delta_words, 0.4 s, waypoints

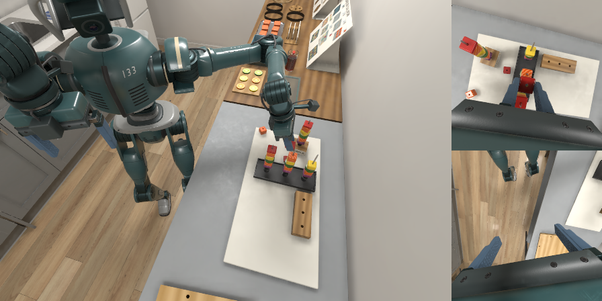R -307 367 275, 0 100 0, 98 0 18, 110. L 205 576 440, 36 93 -10, -28 0 -96, 30. Base. Camera 1659, -1 81 58, 100 1 0

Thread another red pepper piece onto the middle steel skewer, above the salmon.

L right 17 down 5 near 5 close 4 B500500500
